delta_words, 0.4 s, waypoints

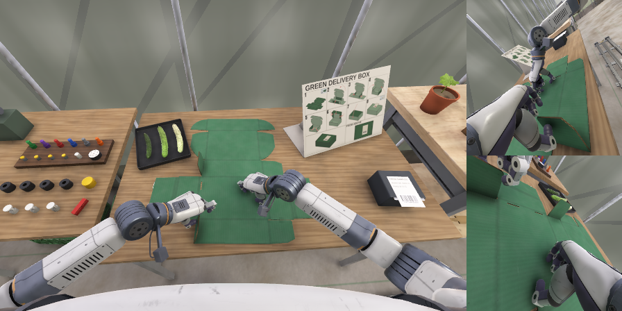R 67 693 338, -1 100 3, -77 -3 64, 25, tips 18 19 106, 16 75 107, 6 44 74, -10 40 66, -21 39 60. L -97 627 235, 23 96 14, -82 27 -51, 26, tips 17 -19 107, 17 -75 108, 6 -44 74, -10 -40 66, -22 -39 60. Base. Head 0 53. Camera 1492, 0 79 61, 100 0 0

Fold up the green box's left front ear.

R left 1 down 12 near 1 tipleft 1 close 3t504504503i500500500m500500501r500500500l500500500 L right 38 down 35 away 5 ccw 9 open 1t498501500i500500500m500500500r500500500l501500500 B500500500
